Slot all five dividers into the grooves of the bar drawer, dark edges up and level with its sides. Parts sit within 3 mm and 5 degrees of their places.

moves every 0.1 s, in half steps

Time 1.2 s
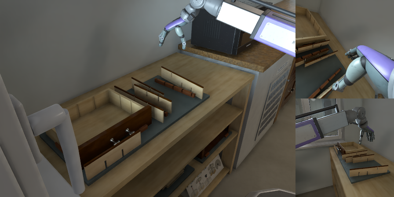C532 R524598515500600500407500537093t515490622i521603619m504605623r487605619l472601598e571554495

R503498501
hold
Ri501500500r500493502l500498501
Ri502500500m501500500r500464501l501481507
Ri502500500m502500500r501442485l504457503
Rm502500500r503439464l509440482
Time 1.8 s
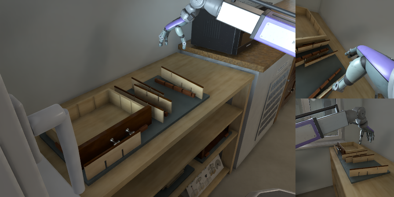C532 R524598515500600500407500537093t515490622i523603619m504605623r487583623l472591603e571554495

Rr504461462l509451467
Rr503484472
Rr501497489l503492483
Rr500499495
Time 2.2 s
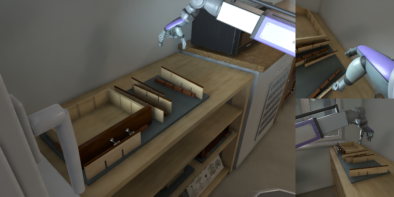C532 R524598515500600500407500537093t515490622i523603619m506605623r491532581l481533573e571554495

R507504500498508501500t500504500i500497501m500496500r500499497
R514512503498522504500t500507500i500494502m500493500
R528526506496544505500t500510500i500491503m500490500
R539536508494562506500t500511500i500492502m500489500
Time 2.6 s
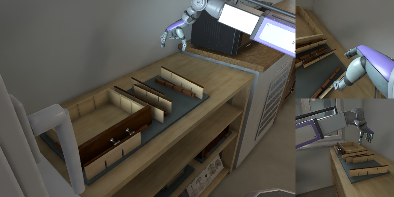C532 R526600516498600498413500549086t515497622i523598621m506598623r491532579l482532571e573556493

R547544510494574509500t500511500i500491502m500489500
R550548511495580510500t500511500i500491501m500489500
R550550511498584511500t500510500i500490501m500489500
R550550511498584511500t500507500i500489500m500489500
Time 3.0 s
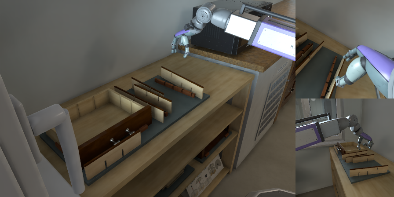C532 R534608517492600496441498581064t515508622i523588623m506586623r491532579l482532571e578565485

R549550509500584512500t500506500i500489500m500489500
R551550510502584511500t500505500i500489500m500489500
R549548509504582509500t500506500i500489500m500489500
R549550509504582509500t500507500i500489500m500489500
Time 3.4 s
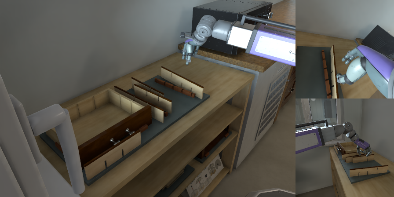C532 R544619520483598504499496600039t515517622i523572623m506571623r491532579l482532571e578574478

R549550509505582508500t500507500m500494500
R548550508505584508500t500507500i500494500m500495500
R543544508507576507500t500508500
R535538506506564506500t500505500
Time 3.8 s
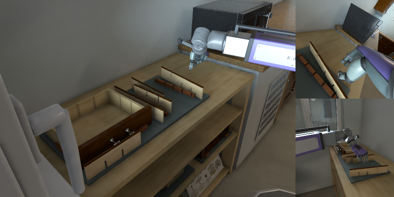C532 R552628522482597517550494587023t515526622i523564623m506563623r491532579l482532571e573583476

R524526504506542501500t500506500
R513512501502520499500t500502499i500498499r500500499
Rt500508497i500496499m500496498r500499497l501500499
Rt500502500i501500500m501500500r500500499l500501500
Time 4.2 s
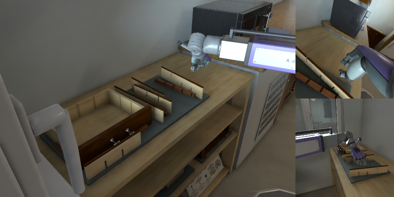C532 R555631522485596522565493576017t515530622i523562623m506562623r491532579l482532571e570586477

R501498502500500500500m500501500
Ri500502501 B501501500
B505506500
B512515500
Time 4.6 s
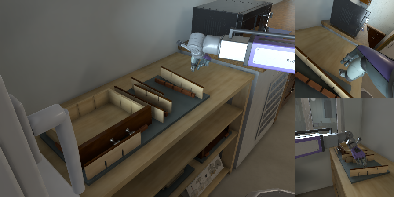C532 R555631523485596522565493576015t515532622i524563623m506562623r491532578l481533570e569586476

B520526500
B527535500
B533543500
B538549500
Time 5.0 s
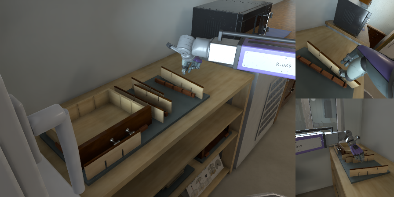C532 R543631515485596522565493576016t515532622i524563623m506563623r491532578l481533570e555586468

B541552499
B542553499
B541552500
B537548500
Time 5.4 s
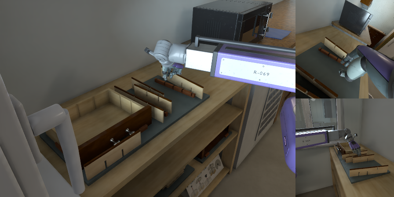C532 R516631500485596522565493576016t515532622i524563623m506563623r491532578l481533570e531586454

B533542500
B527535500
B520525500
B512515500
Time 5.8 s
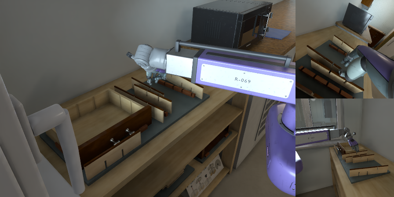C532 R500631490485596522565493576016t515532622i524563623m506563623r491532578l481533570e515586445

hold
hold
hold
hold
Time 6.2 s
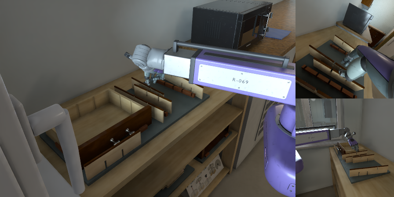C532 R499631490485596522565493576016t515532622i524563623m506563623r491532578l481533570e514586444

R502518499
R507536500
R509548499
R506546498
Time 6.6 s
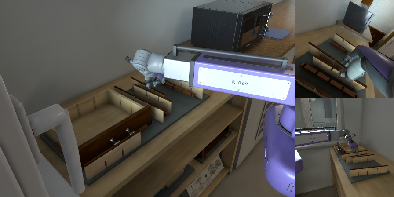C532 R499637490485596522565493576016t515532622i524563623m506563623r491532578l481533570e514591444

R503538498
R501532497
R498526497
R498524497
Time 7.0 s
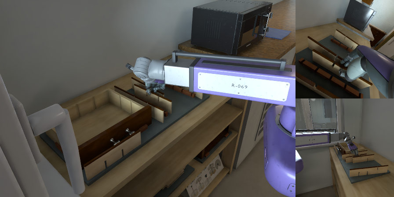C532 R499644489485596522565493576016t515532622i524563623m506563623r491532578l481533570e514596443

R501514497
R502506499
hold
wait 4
R503496501
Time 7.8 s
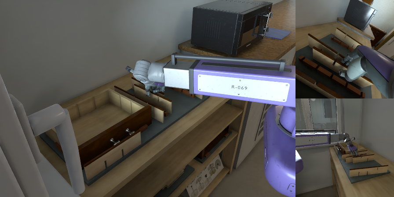C532 R499646489485596522565493576016t515532622i524563623m506563623r491532578l481533570e514598443

hold
hold
hold
Rt500508500i498495499m498496500
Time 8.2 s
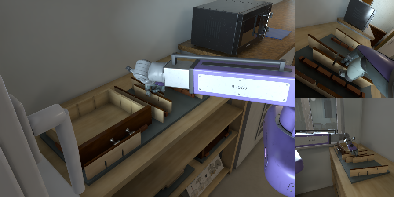C532 R499645489485596522565493576016t515532622i524563623m506563623r491532578l481533570e514598443

Rt501510498i498492498m499495499
Rt501510498m499495499
Ri499495498m500494498
Rt501510497i499492497m499494498
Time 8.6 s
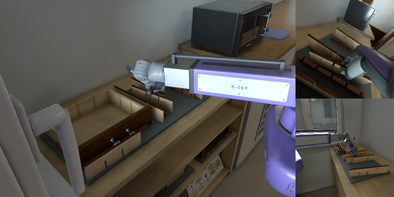C532 R499645489485596522565493576003t516539622i522557621m505558622r491532578l481533570e514598443

Rt502513496
Rt502514496m500494498
Rt502515495i499493498m500493497
Rt502516494i499492497
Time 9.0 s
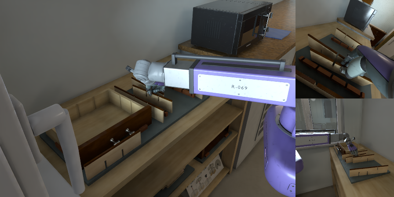C532 R499645489485596522565493576001t516540622i521556621m504557622r491532578l481533570e514598443

Rm501493496
hold
hold
R501478502
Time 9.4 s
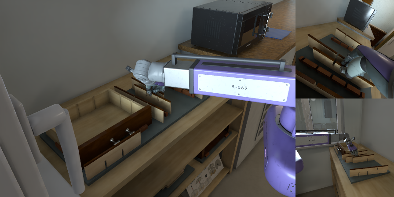C532 R499645489485596522565493576001t516541622i521557621m504556622r491532578l481533570e514598443

R501456502
R503426501
R502412499
R499400498
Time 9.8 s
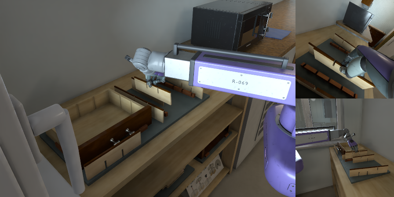C532 R499631489485596522565493576001t516541622i521557621m504556621r491532578l481533570e514588443

R490404492
R463430469498500501500
R430462443
R404486421497500502500
